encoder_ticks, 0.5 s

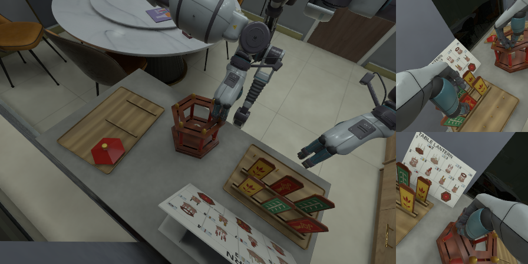R joints 112 21 -103 123 49 -89 106, 573 100 204, 1 -1 -100, 100 -1 1, 0, tips 22 52 153, 34 63 154, 9 63 153. L joints 112 90 -96 124 80 -50 13, 566 403 255, 0 -1 -100, -91 41 -1, 40, tips 22 -28 153, 34 -88 155, 9 -88 154. Torso joints 498. Base. Camera 970 217 704, -48 -24 -85, -57 81 9
3326,2284,881,3443,2600,1034,3257,0,22,52,153,34,63,154,9,63,153,3327,3076,957,3463,2963,1479,2193,40,22,-28,153,34,-88,155,9,-88,154,498,0,0,2048

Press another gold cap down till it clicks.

3343,2291,893,3441,2623,1037,3243,0,22,58,151,33,60,153,9,60,153,3328,3077,958,3465,2963,1478,2194,40,22,-27,153,34,-88,154,9,-88,155,498,0,0,2048
